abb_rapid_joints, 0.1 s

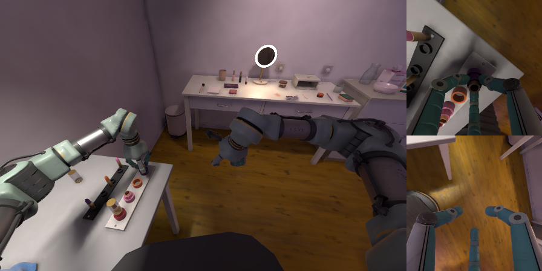R joints 84 41 -82 126 -149 108 -68, 490 -142 150, 39 7 -92, 43 -90 11, 49, tips 0 -33 146, 28 16 146, -28 17 146. L joints 72 31 -73 80 -145 116 -32, 577 198 51, 1 -1 -100, 77 -64 1, 19, tips 0 18 145, 15 -9 145, -15 -9 145. Torso joints 321. Base. Camera 112 -11 586, 77 -10 -64, -13 -99 0
T_ROB_R: MoveAbsJ [84.3,40.6,-81.9,125.6,-148.6,108.5,-68.2], vmax, fine, tool0;
T_ROB_R: g_MoveTo 48.9;
T_ROB_R: Set_thumb [0.0,-32.8,146.1];
T_ROB_R: Set_index [27.6,16.0,146.1];
T_ROB_R: Set_middle [-28.0,16.6,146.4];
T_ROB_L: MoveAbsJ [72.5,30.8,-72.7,79.6,-144.8,115.6,-32.3], vmax, fine, tool0;
T_ROB_L: g_MoveTo 18.9;
T_ROB_L: Set_thumb [0.0,17.6,144.7];
T_ROB_L: Set_index [14.8,-9.0,144.7];
T_ROB_L: Set_middle [-15.1,-8.8,144.8];
Set_torso [320.5];
Set_base [0.0,0.0,0.0];

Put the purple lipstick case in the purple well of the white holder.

T_ROB_R: g_MoveTo 49.3;
T_ROB_R: Set_thumb [0.0,-32.5,146.0];
T_ROB_R: Set_index [28.2,16.1,146.0];
T_ROB_R: Set_middle [-29.0,16.9,146.3];
T_ROB_L: MoveAbsJ [71.9,30.7,-72.7,79.2,-145.0,114.9,-32.2], vmax, fine, tool0;
T_ROB_L: g_MoveTo 19.4;
T_ROB_L: Set_thumb [0.0,-9.5,128.7];
T_ROB_L: Set_index [-19.9,10.2,116.8];
T_ROB_L: Set_middle [18.8,10.7,117.4];
